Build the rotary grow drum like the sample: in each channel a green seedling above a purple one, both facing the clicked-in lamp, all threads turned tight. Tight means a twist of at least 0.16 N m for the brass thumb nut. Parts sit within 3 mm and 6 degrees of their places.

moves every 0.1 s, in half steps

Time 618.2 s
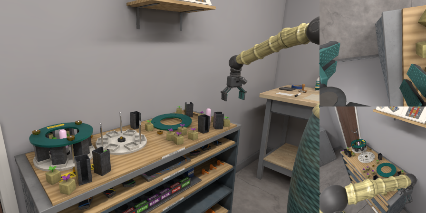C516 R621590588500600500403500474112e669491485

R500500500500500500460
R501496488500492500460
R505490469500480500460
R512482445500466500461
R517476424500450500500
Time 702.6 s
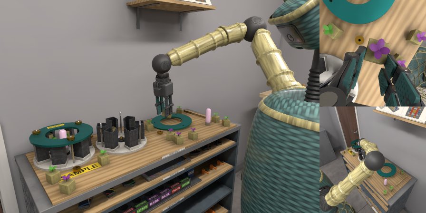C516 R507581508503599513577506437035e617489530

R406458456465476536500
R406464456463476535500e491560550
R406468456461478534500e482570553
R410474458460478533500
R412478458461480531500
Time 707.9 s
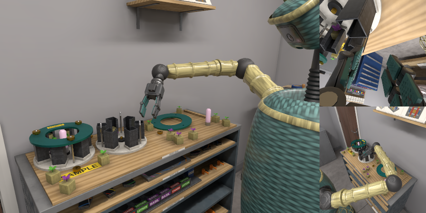C516 R493582499476573436594502466047e625538559

R597536564525498489500e582498499
R594538561525498489500e576502497
R586540558524496490500e568506497
R575542550521498491500e558512497
R551542531516498492500
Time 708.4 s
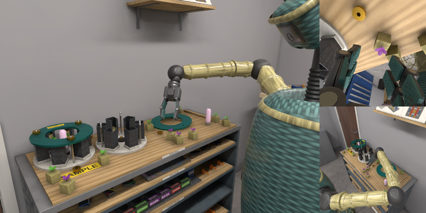C516 R517592515483586452595501468054e646540559

R525536513
R508522503
R501506498501500498500
hold
R498500499
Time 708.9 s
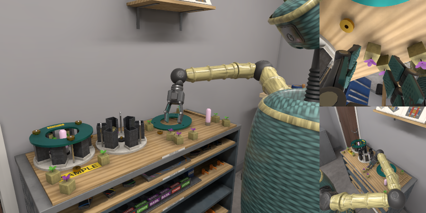C516 R521597517485588455595501469054e648541559

hold
R500500500
R500510497
R496530492
R494548488
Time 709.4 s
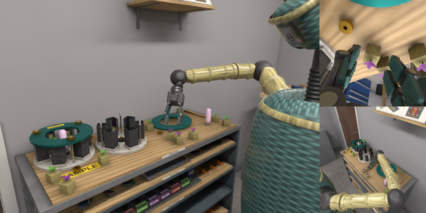C516 R520600516485588455595500469054e647542560

R493558485501498498500
R495552487
R497538490
R499522494
hold
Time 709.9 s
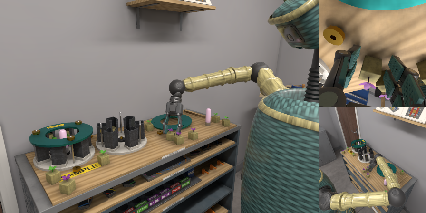C516 R519612513486588456595500469054e644544561

R500502497
R500500497500500500478
hold
R498498499
hold
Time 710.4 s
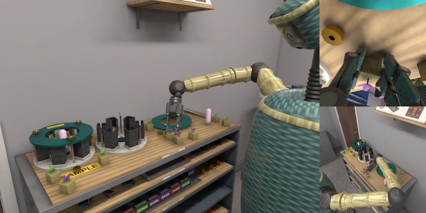C516 R519612513486588456595500469035e644544561

hold
R500498500500500500496
Re503508502
hold
hold
R498476499502502501500
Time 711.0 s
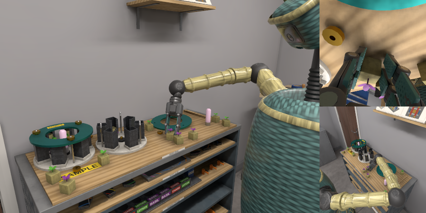C516 R519612513486588455595500469035e644545561

R494448498504502501500
R481416499515504496500
R463398501529506494500e453422479
R442404503543508491500
R426422504554512489500
